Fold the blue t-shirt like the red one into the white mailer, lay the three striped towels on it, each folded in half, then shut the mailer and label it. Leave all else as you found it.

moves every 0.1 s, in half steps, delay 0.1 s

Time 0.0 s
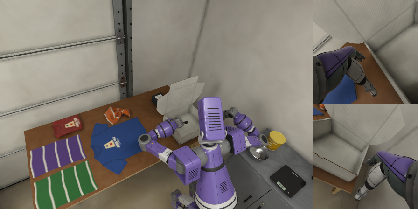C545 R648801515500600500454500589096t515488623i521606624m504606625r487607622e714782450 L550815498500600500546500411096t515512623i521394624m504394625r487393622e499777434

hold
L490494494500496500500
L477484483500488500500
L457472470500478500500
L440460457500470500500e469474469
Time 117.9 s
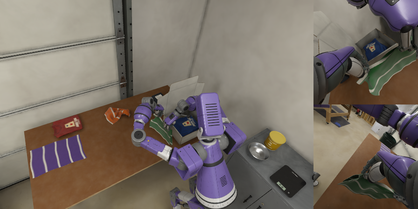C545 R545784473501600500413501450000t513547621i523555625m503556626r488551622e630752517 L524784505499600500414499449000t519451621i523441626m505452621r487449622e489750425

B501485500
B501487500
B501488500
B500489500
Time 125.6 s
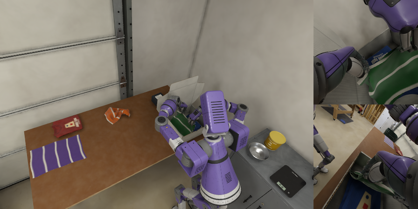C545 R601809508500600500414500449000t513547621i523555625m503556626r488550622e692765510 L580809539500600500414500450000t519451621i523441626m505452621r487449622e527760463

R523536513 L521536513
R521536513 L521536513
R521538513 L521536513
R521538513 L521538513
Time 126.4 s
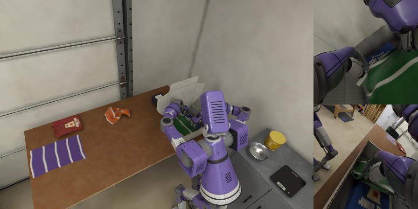C545 R610824513500600500414500449000t513547621i523555625m503556626r488550622e698767505 L589824545500600500414500450000t519451621i523441626m505452621r487449622e539769468

R525530515 L525532515
R527528515 L527528517
R529526517 L531526517
R531522519 L531522519
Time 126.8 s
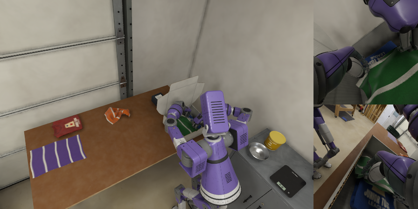C545 R615830516500600500414500449000t513547621i523555625m503556626r488550622e701768503 L595830548500600500414500450000t519451621i523441626m505452621r487449622e548772470

R533520519 L531520519
R527514515 L527514517
R520510511 L522508511
R510504506 L510504506
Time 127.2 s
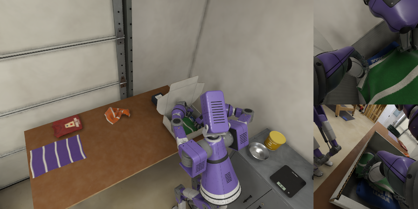C545 R621834520500600500414500449000t513547621i523555625m503556626r488550622e703767502 L601834551500600500414500450000t519451621i523441626m505452621r487449622e560773472

L502502502
hold
hold
hold
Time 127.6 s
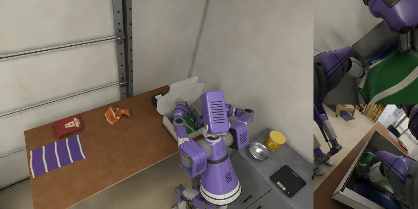C545 R622834520500600500414500449000t513547621i523555625m503556626r488550622e703767501 L602834552500600500414500450000t519451621i523441626m505452621r487449622e561773472

hold
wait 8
R502502506e498494504 L500502504
R502502512 L500502508
R501502514
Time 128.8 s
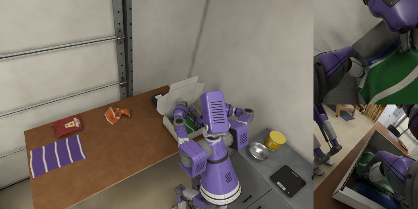C545 R622835522500600500414500449000t513547621i523555625m503556626r488550622e702767502 L601835553500600500414500450000t519451621i523441626m505452621r487449622e564773472

R500502512
R500502508498502500500
hold
R500500500500500500500
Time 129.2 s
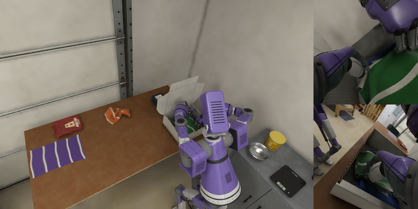C545 R622835523500600500413500450000t513547621i523555625m503556626r488550622e702767503 L602835553500600501414500450000t519451621i523441626m505452621r487449622e565773473

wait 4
R500488500t507527484i497480490m501488494r500501500 L500488504t501476486i497524490m500502499r500499500
R500474500t505514493i497488494m501493496r500503500 L500474506t499488494i497517494m499498501r500497500
R500458500t503492501i499502499m501503499r500511500 L502458506t497510502i499502498m499488503r500489500
R500448500502498500500t503489503i501502500m502502500r500507500 L502450506t497513504i502502499m499490504r500493500e498466508
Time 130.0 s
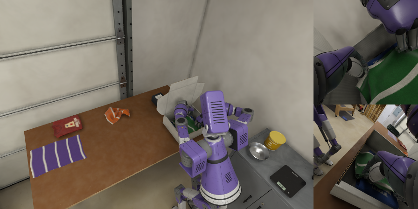C545 R622831523500600500414500450000t512547621i521556625m502556625r488552622e703766502 L602831554500600500414500449000t518451621i520440626m504452621r487448622e565771473

R498444498t504482503i500508500m502507500r500509500 L500444504498500500500t496521504i501497499m500483504r500492499
R496440496t503486503i500505501m500503501r500503500 L496440502t497515503i501498500m500493502r500498500
R494442492t501489501i500508500m500507500r500508500 L494442494t499511500i500493500m500492500r500493500
R492444490t500498500i500502500m500502500r500503500 L490444490t500501500i500498500m500499500r500497500
